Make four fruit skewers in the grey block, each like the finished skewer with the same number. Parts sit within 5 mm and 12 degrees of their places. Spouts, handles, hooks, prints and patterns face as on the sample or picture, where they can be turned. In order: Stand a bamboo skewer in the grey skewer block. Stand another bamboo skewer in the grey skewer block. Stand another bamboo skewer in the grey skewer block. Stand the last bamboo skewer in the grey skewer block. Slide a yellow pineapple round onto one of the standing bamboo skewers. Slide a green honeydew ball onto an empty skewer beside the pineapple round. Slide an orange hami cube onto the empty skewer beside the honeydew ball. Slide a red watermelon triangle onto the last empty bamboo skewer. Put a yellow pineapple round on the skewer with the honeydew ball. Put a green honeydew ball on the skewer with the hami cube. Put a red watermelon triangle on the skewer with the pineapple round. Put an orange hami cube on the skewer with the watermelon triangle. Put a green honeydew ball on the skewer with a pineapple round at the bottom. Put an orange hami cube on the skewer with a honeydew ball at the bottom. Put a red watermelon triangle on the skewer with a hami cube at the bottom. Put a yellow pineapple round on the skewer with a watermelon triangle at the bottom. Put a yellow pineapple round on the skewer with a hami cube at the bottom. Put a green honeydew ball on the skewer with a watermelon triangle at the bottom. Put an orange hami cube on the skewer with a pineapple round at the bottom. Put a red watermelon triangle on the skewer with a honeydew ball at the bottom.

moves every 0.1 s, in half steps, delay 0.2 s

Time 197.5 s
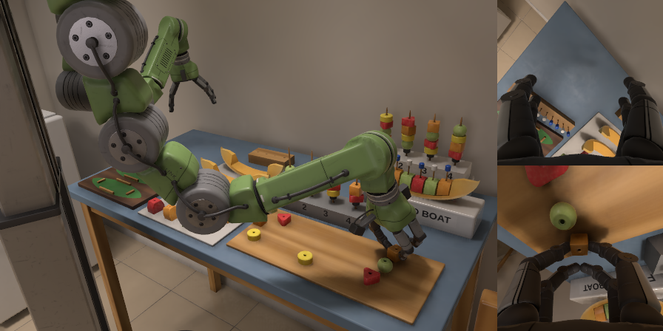C525 R568636427535592518454500589020t518481646i518517646m482506642r482493642e471595415 L441601598508598519599490508126t518574647i518426647m482426647r482574647e411579525

R498490498
R498480500
R496466504
R489456509
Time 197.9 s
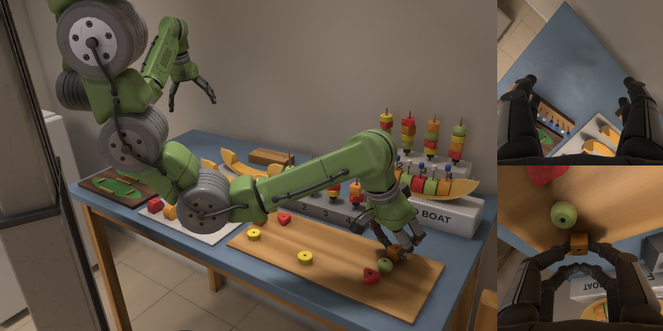C525 R568634427535592518454500589020t518482646i518517646m482506642r482493643e471595415 L441601598508598519599490508126t518574647i518426647m482426647r482574647e411579525

R474446522500498500500
R459440537500496500500
R448438553500490500500
R441440564500486502500
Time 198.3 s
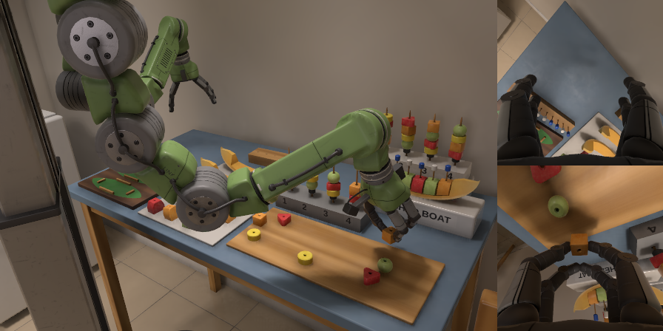C525 R564624431535592518453500588020t518482646i518517646m482506642r482493643e471594416 L441601598508598519599490508126t518574647i518426647m482426647r482574647e411579525

R437442570500482502500
R439444574500480502500
R443448576502478502500
R444448578502476502500
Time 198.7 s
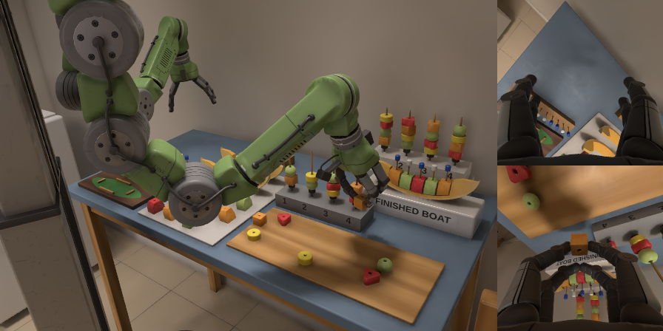C525 R552611445533592522444501583020t518482646i518517646m482506642r482493643e466593419 L441601598508598519599490508126t518574647i518426647m482426647r482574647e411579525

R446448580500476500500
R450448583500478500500
R456452583502480502500
R462454582502480502500
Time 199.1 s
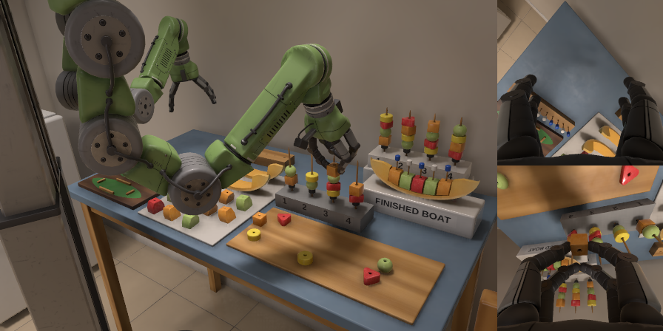C525 R540600463529592527431501572020t518482646i518517646m482506642r482493643e465590423 L441601598508598519599490508126t518574647i518426647m482426647r482574647e411579525

R471460574500486500500
R478470563500492500500
R487484547
R496492532502498500500
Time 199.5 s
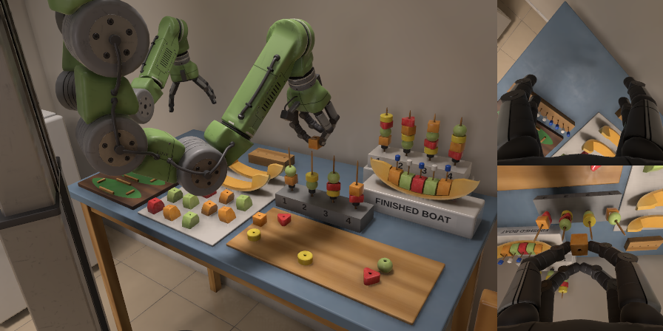C525 R532591480525592529423501563020t518482646i518517646m482506642r482493643e467584430 L441601598508598519599490508126t518574647i518426647m482426647r482574647e411579525

R499498516
hold
R500498498
hold
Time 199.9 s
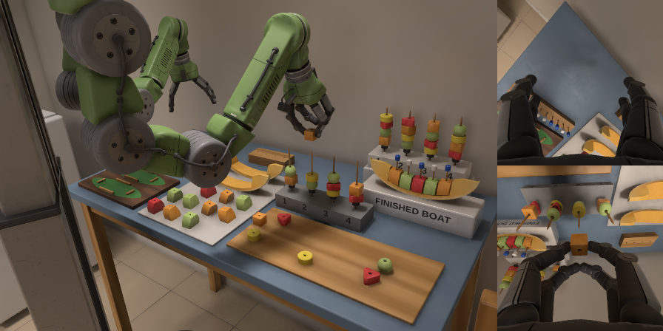C525 R532589487524592530422500562020t518482646i518517646m482506642r482493643e469582434 L441601598508598519599490508126t518574647i518426647m482426647r482574647e411579525

hold
hold
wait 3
R498512496
R498524496500502500500
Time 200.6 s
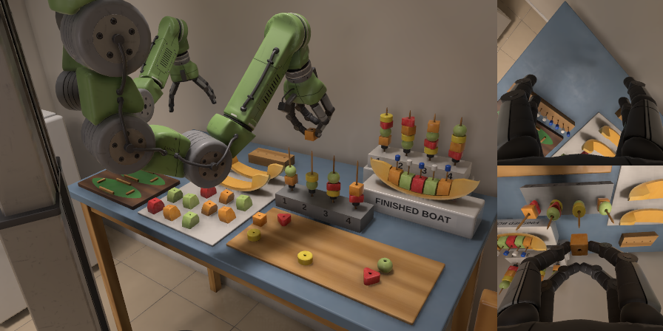C525 R532589487524592530422500562020t518482646i518517646m482506642r482493643e469582434 L441601598508598519599490508126t518574647i518426647m482426647r482574647e411579525

R498526496
R498526498
R500526498
R500524498
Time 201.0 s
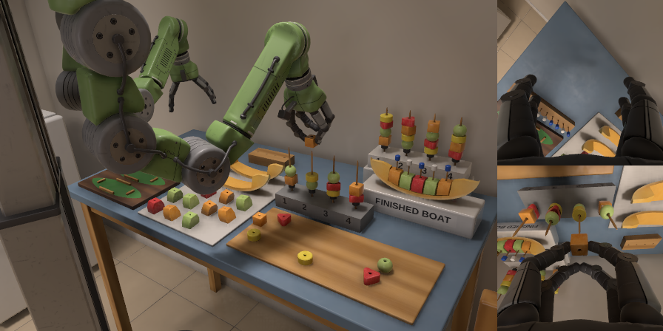C525 R532594486525592530422500563020t518482646i518517646m482506642r482493643e468585433 L441601598508598519599490508126t518574647i518426647m482426647r482574647e411579525

R498526496
R496532496
R496542496
R496550494
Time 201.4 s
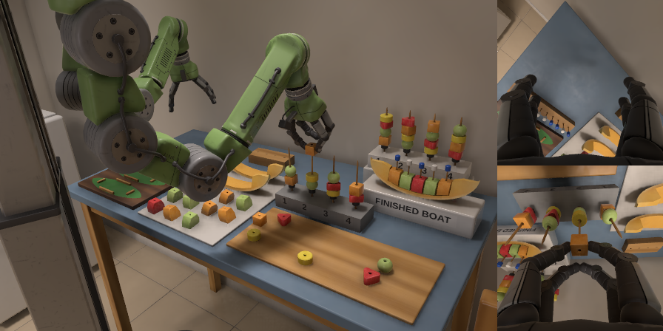C525 R532600486525592530422500563019t518482646i518517646m482506642r482493643e466588432 L441601598508598519599490508126t518574647i518426647m482426647r482574647e411579525

R496554494
R498552494
R498540496
R498528496t500509497i500488496m500497498r500503498
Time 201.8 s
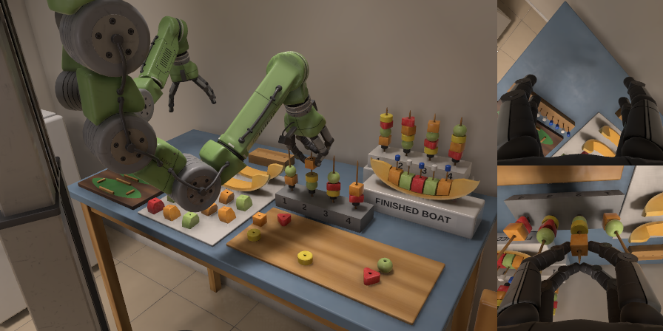C525 R531609486525592530422500563019t518482646i518517646m482506642r482493643e463593430 L441601598508598519599490508126t518574647i518426647m482426647r482574647e411579525

R498514498t500503499i500496499m500499499r500501499
R498502498t500499500i500501500m500501500r500499500
Rt500498500i500501500m500501500r500499500
Rt500498500i500501500m500502500r500498500
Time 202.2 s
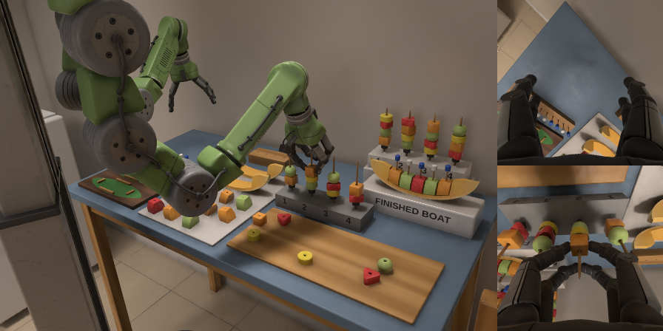C525 R531613485525592530422500563021t518481646i518518646m482506642r482493643e461594429 L441601598508598519599490508126t518574647i518426647m482426647r482574647e411579525

Rt500498500i500502500m500503500r500497500
Rt500496500i500504500m500504501r500496501e489482491
Rt500497500
Rt500499500i500502500m500509502r500492502
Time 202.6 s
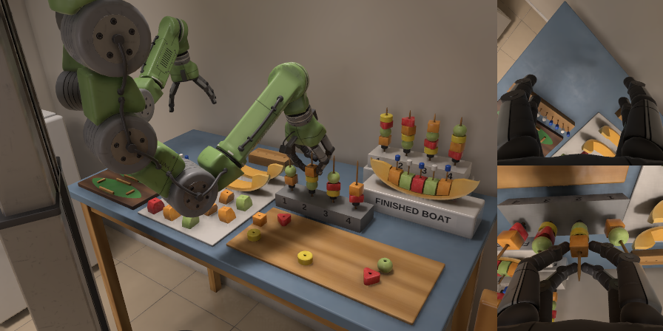C525 R531614485525592530422500563026t518478646i518520646m482509642r482490643e461594429 L441601598508598519599490508126t518574647i518426647m482426647r482574647e411579525

R498496498m500510502r500491502
R500490498m500510502r500491502
R500482498m500507502r500494502
R498468498r500496501
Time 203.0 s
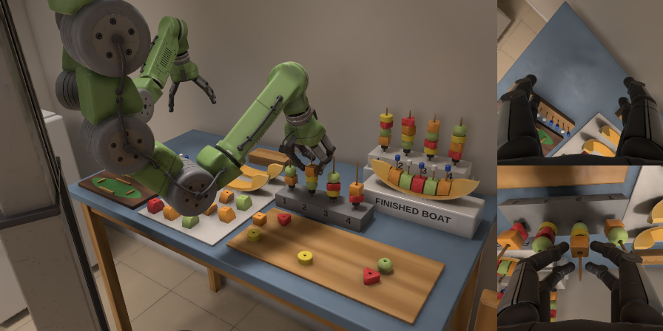C525 R531613485525592530422500563031t518476646i518523646m482517644r482482645e461594428 L441601598508598519599490508126t518574647i518426647m482426647r482574647e411579525

R496456496m500503501
R493460487
R487472479
R480488471
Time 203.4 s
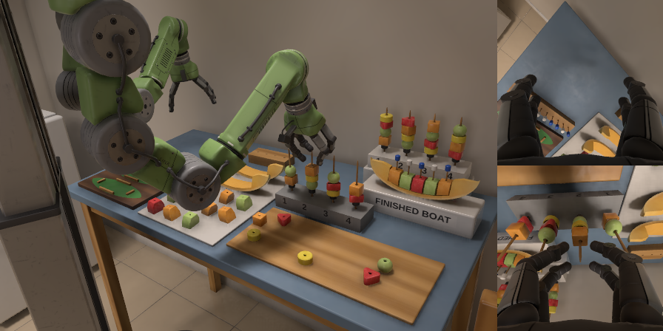C525 R531606485525592530422500563030t518476646i518523646m482523646r482477646e463592430 L441601598508598519599490508126t518574647i518426647m482426647r482574647e411579525

R471504462t500497500i500504500m500504500r500496500
R461524453t500495500i500506500m500505500r500495500
R453542451i500505500r500495500
R447558452
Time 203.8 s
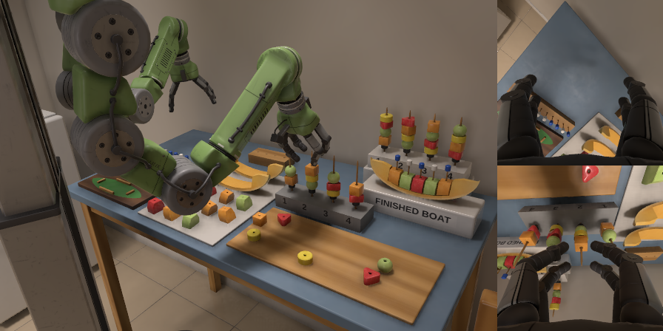C525 R526605478525592530422500563034t518475646i518525646m482525646r482475646e459592426 L441601598508598519599490508126t518574647i518426647m482426647r482574647e411579525

R445568458
R450564466
R459554477
R473542486
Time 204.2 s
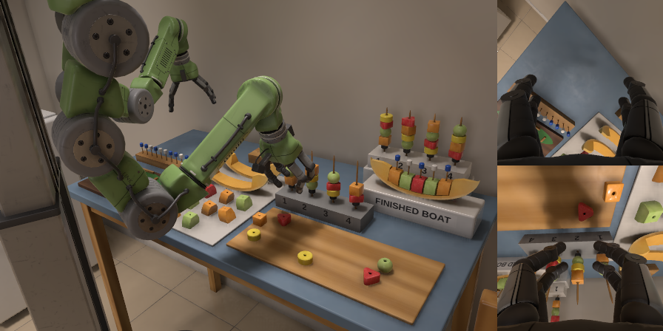C525 R514618468525592530422500563041t518472646i518528646m482528646r482472646e443597416 L441601598508598519599490508126t518574647i518426647m482426647r482574647e411579525

R482530493
R490518495
hold
R500500500
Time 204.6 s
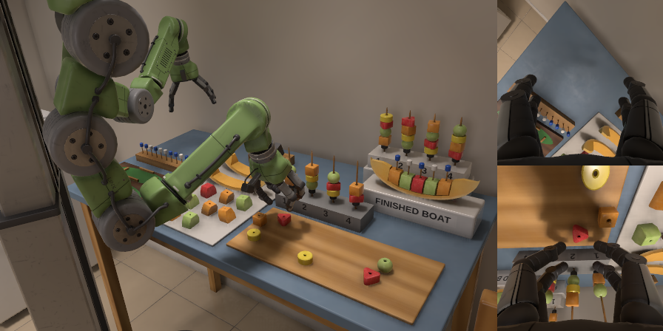C525 R509626466525592530422500563041t518472646i518528646m482528646r482471646e434599410 L441601598508598519599490508126t518574647i518426647m482426647r482574647e411579525

hold
hold
hold
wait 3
R500502500
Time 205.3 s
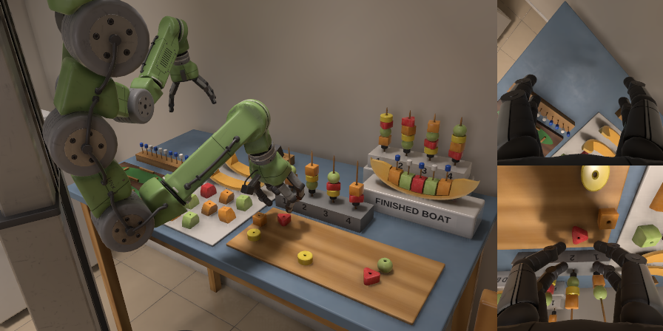C525 R509627466525592530422500563041t518472646i518528646m482528646r482471646e433599410 L441601598508598519599490508126t518574647i518426647m482426647r482574647e411579525

R502506502
R506512506
R507516509
R505522508500502500500
R504526506500504500500
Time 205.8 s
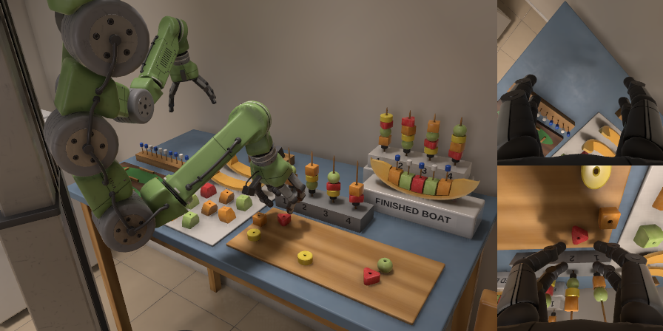C525 R510628467525592530422500563041t518472646i518528646m482528646r482471646e434599410 L441601598508598519599490508126t518574647i518426647m482426647r482574647e411579525

R502524502
R500522500
R498518498
R498512498t500502500i500497500m500498500r500502500
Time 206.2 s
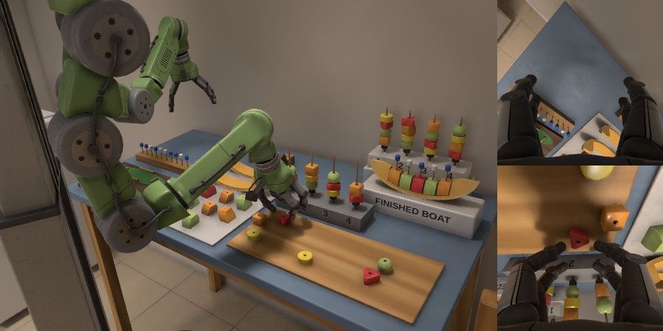C525 R511634469525592529423500564041t518472646i518528646m482528646r482471646e434600410 L441601598508598519599490508126t518574647i518426647m482426647r482574647e411579525

R498506498t500508500i500492500m500492500r500508500
R498504498t500511500i500488500m500489500r500512500
Rt500503500i500499500m500499500r500502500
Rt500503499i500493498m500494498r500506498
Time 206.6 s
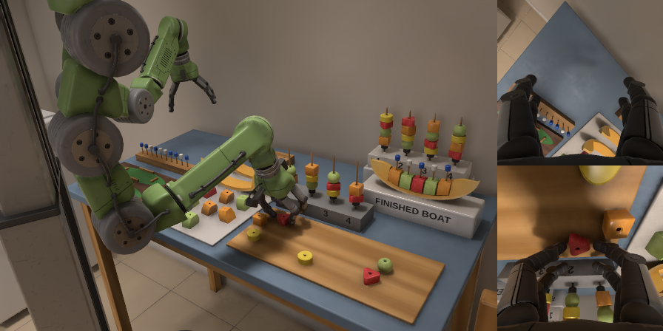C525 R511637469525592530423500564036t518474646i518526646m482526646r482474646e433600410 L441601598508598519599490508126t518574647i518426647m482426647r482574647e411579525

Rt500508497i500487495m500490496r500510496
Rt500511496i500483494m500485495r500515495
Rr500511496
Rt500512496i500483495m500492498r500507498
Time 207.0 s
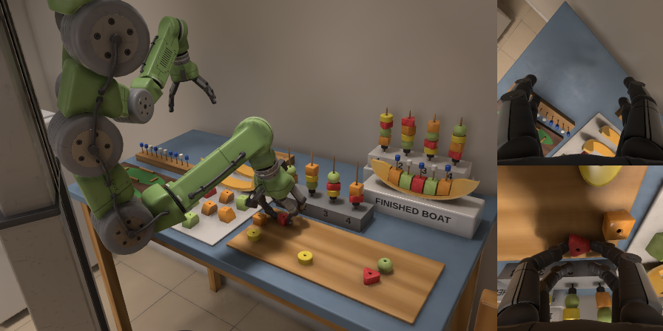C525 R511637469525592530423500564027t518478646i518521646m482517645r482483645e433600410 L441601598508598519599490508126t518574647i518426647m482426647r482574647e411579525

Rm500496499
hold
R500496498
R500492498
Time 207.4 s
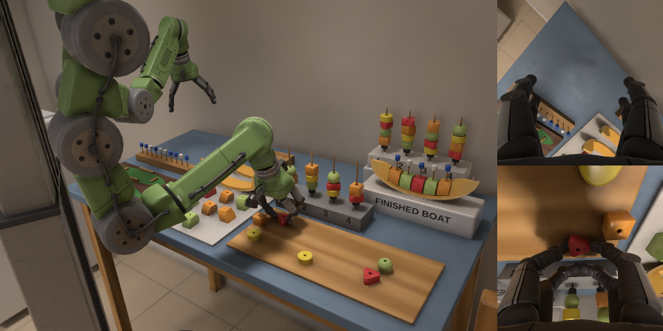C525 R511637469525592530423500564025t518479646i518521646m482507642r482493642e433600410 L441601598508598519599490508126t518574647i518426647m482426647r482574647e411579525

R498484500
R496476502
R494466506500502500500
R489456515502508500500
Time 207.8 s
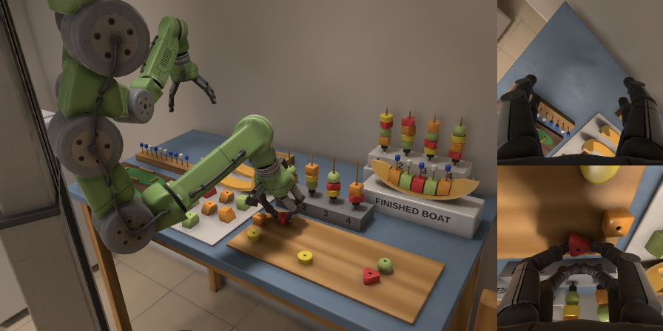C525 R511635469525592530423500564025t518479646i518521646m482507642r482493642e434600410 L441601598508598519599490508126t518574647i518426647m482426647r482574647e411579525

R484450525502514500500
R482450531500524500500
R484452531500530500500
R488454529500532502500
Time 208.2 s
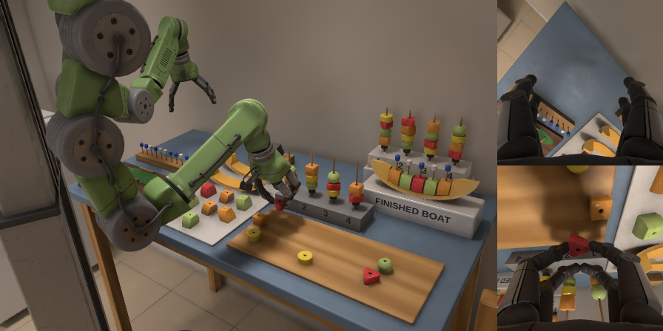C525 R509626472527592529427500569025t518479646i518521646m482507642r482493642e436599411 L441601598508598519599490508126t518574647i518426647m482426647r482574647e411579525

R490454529500534502500
R494454530500534500500
R498452528500534500500
R502450528500534500500
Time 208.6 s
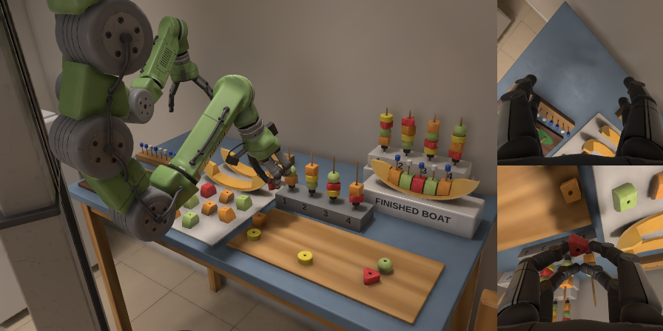C525 R507616479533592521446500584025t518479646i518521646m482507642r482493642e442598416 L441601598508598519599490508126t518574647i518426647m482426647r482574647e411579525

R506450526500534500500
R512450523500534500500
R519452521500534500500
R521456519502534500500
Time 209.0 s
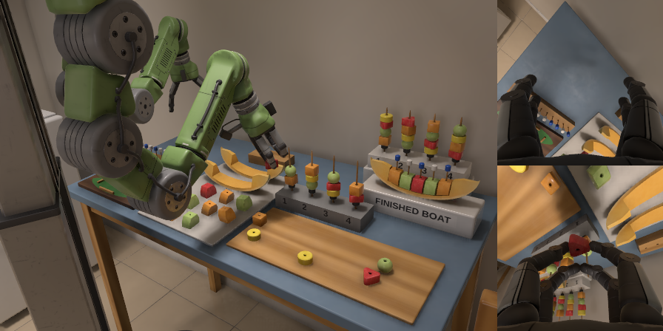C525 R507605485537592511470500595025t518479646i518521646m482507642r482493642e449593426 L441601598508598519599490508126t518574647i518426647m482426647r482574647e411579525

R523460516502534500500
R529462512500532500500
R531462510500530498500
R530474506500520498500
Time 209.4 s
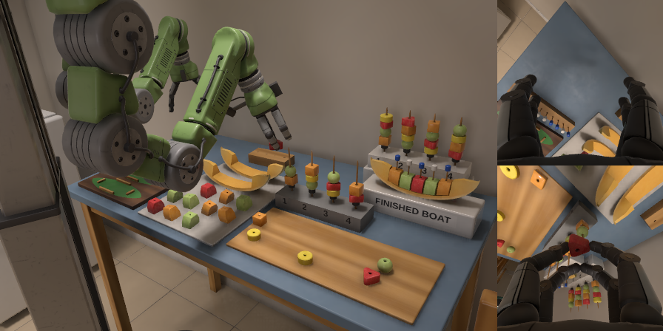C525 R512596490539592502496500600025t518479646i518521646m482507642r482493642e455584436 L441601599508598519599490508126t518574647i518426647m482426647r482574647e411579525

R526488502500510500500
R514496499
R504500498
hold
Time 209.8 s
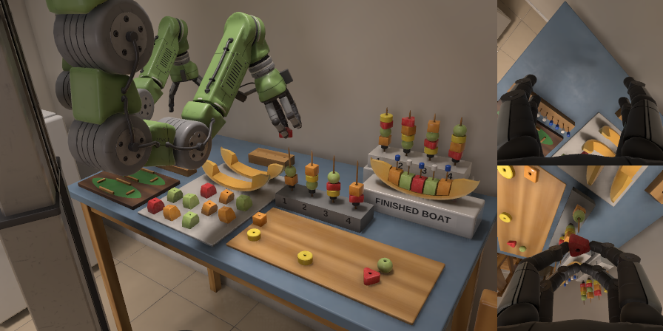C525 R519590492538592495512500599025t518479646i518521646m482507642r482493642e459576442 L441601599508598519599490508126t518574647i518426647m482426647r482574647e411579525

hold
hold
hold
hold
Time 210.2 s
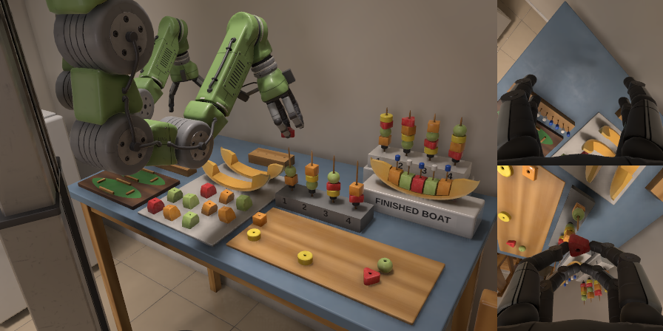C525 R519591492539592495512500599025t518479646i518521646m482507642r482493642e460576442 L441601598508598519599490508126t518574647i518426647m482426647r482574647e411579525

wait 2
R500510496
R500522494
R500526496e494516494
R500526498e493510489
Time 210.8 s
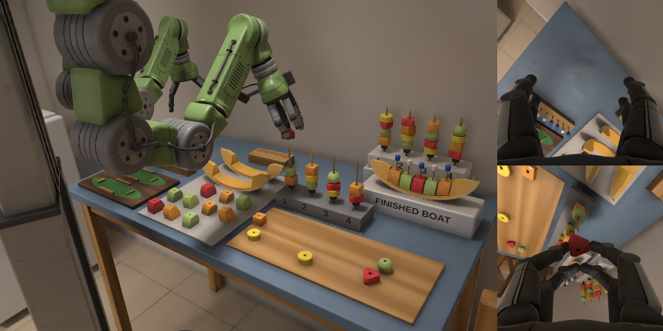C525 R520592492539592495512500599025t518479646i518521646m482507642r482493642e460577442 L441601598508598519599490508126t518574647i518426647m482426647r482574647e411579525

R498528498e493510489
R498528498
R500534498
R504542496
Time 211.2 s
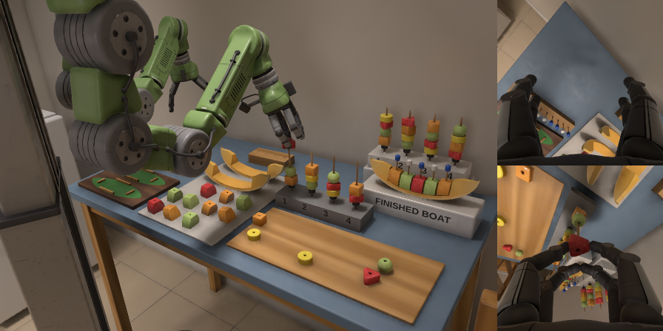C525 R520599492539592495512500599025t518479646i518521646m482507642r482493642e459580440 L441601598508598519599490508126t518574647i518426647m482426647r482574647e411579525

R504556496
R506560498
R504546498
R500526498t500509498i500487496m500499500
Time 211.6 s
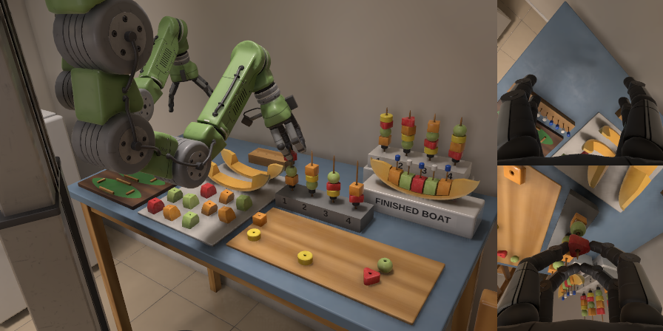C525 R521608492539592495512500599025t518479646i518521646m482507642r482493642e458585439 L441601598508598519599490508126t518574647i518426647m482426647r482574647e411579525

R498510496t500503499i500495499r500501500
R496502496t500499500i500501500m500501500r500499500
Rt500499500i500501500m500501500r500498500
Rt500498500i500502500m500502500r500498500
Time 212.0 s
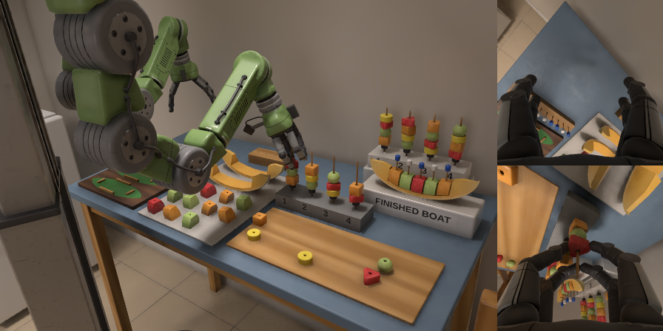C525 R521612492539592495512500599026t518479646i518521646m482507642r482493642e457588438 L441601598508598519599490508126t518574647i518426647m482426647r482574647e411579525

Rt500498500i500502500m500503500r500497500
Rt500496500i500504500m500504500r500496500
Rt500497500i500503500m500506501r500494501
Rt500499500m500511503r500489503
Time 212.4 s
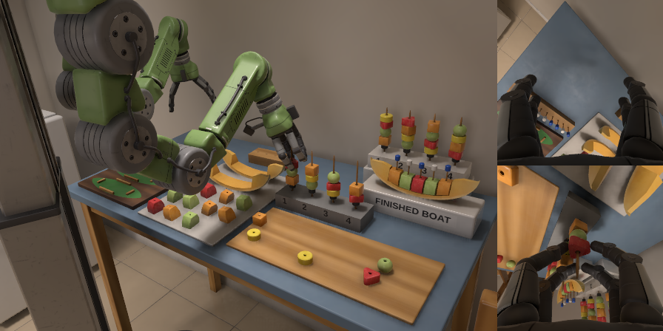C525 R521613492538592495512500599032t518476646i518524647m482509642r482490642e457588438 L441601599508598519599490508126t518574647i518426647m482426647r482574647e411579525

R500492498m500512503r500489503
R500484498m500510503r500490503
R498472496m500507502
R496462494r500496501
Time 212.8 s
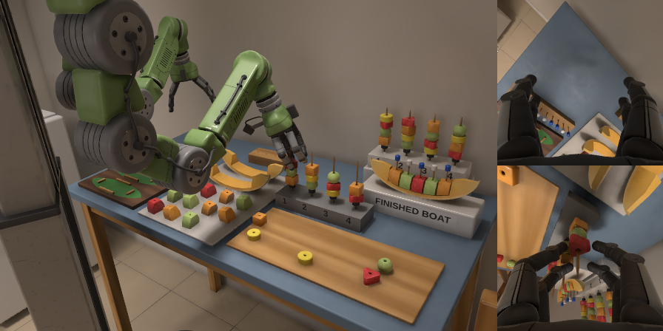C525 R521612492539592495512500599036t518474646i518526647m482520645r482479645e457588438 L441601598508598519599490508126t518574647i518426647m482426647r482574647e411579525

R493458489r500498501
R485464483500502500500t501498501i500501500m500502501r500497501
R472476470500510500500t501497500i500502500m500503500r500497500
R463488457500518500500m500503500r500497500
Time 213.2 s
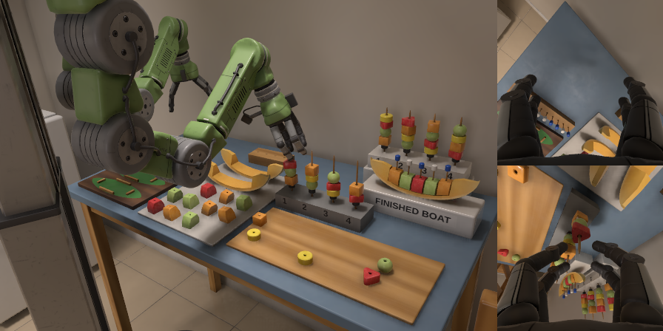C525 R520604491539592495512500599036t518474646i518526647m482525646r482475646e458585439 L441601599508598519599490508126t518574647i518426647m482426647r482574647e411579525

R459498451500526500500
R457506451500534500500
R457516453500536500500
R459520453500538500500
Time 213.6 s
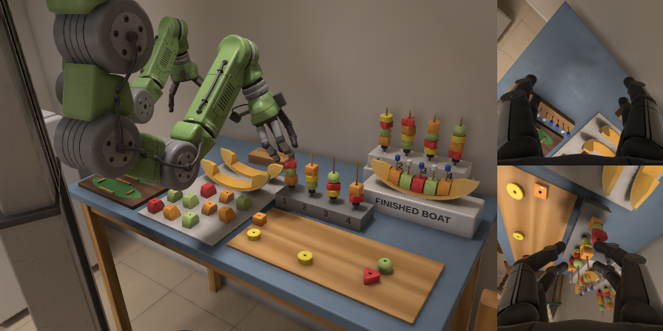C525 R512602482538592490527499596041t519471646i518528647m482528647r482472646e453583433 L441601598508598519599490508126t518574647i518426647m482426647r482574647e411579525

R459524453498538502500
R459528453498536502500
R461530453500536500500
R461534453500538500500
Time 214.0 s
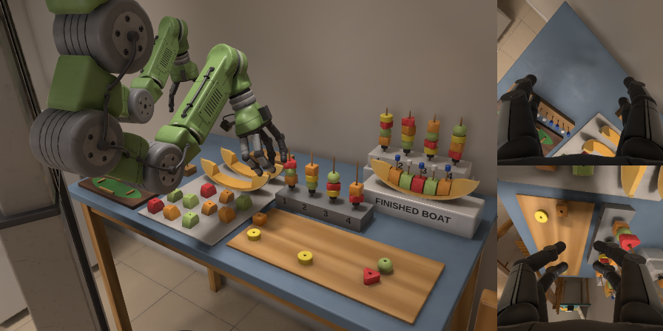C525 R503607472533592479553500585041t519471646i518528647m482528647r482472646e447580424 L441601598508598519599490508126t518574647i518426647m482426647r482574647e411579525

R461540449500536500500e475480458 Le500502500
R464546447500532500500e475490456
R469550450500526500500e477510460
R479550454500516502500
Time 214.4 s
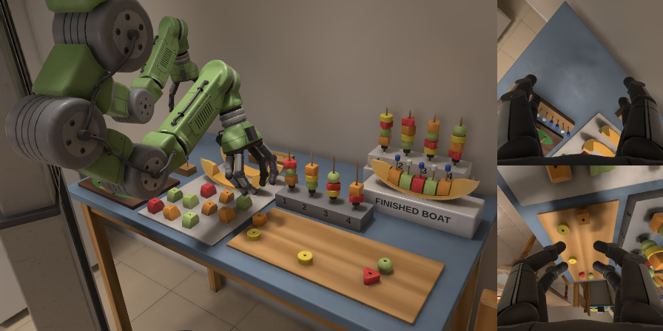C525 R494615461527592471574500567041t519471646i518528647m482528647r482472646e442577415 L441601598508598519599490508126t518574647i518426647m482426647r482574647e411579525

R491540463500508502500
R500530476500504500500
R503520486
hold
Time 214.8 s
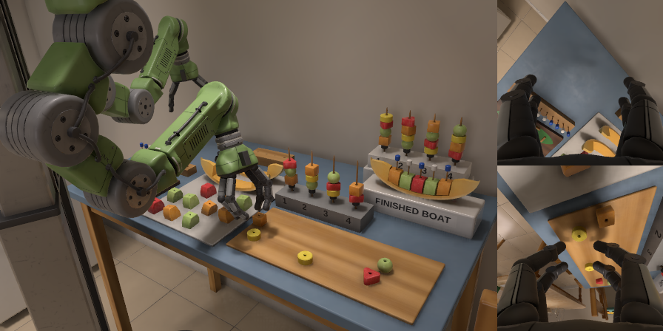C525 R491625452523592468581500558041t519471646i518528647m482528647r482472646e437581408 L441601598508598519599490508126t518574647i518426647m482426647r482574647e411579526

R500502496
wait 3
R498500500
hold
hold
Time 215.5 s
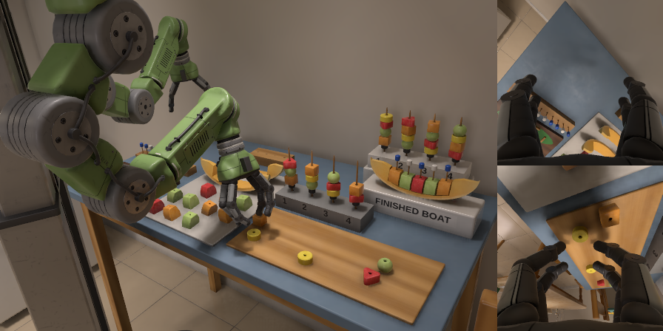C525 R491627451523592468581500558041t519471646i518528647m482528647r482472646e436583407 L441601598508598519599490508126t518574647i518426647m482426647r482574647e411579526

R500502496
R502504494
R505510490
R507518488
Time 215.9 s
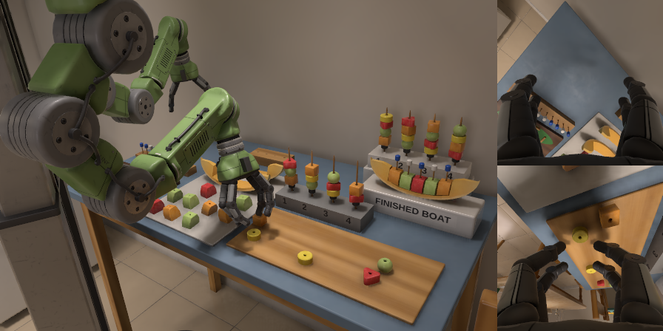C525 R491627451523592468581500558041t519471646i518528647m482528647r482472646e436583407 L441601598508598519599490508126t518574647i518426647m482426647r482574647e411579526

R507524490500498500500
R503526492
R500524496
R500522498
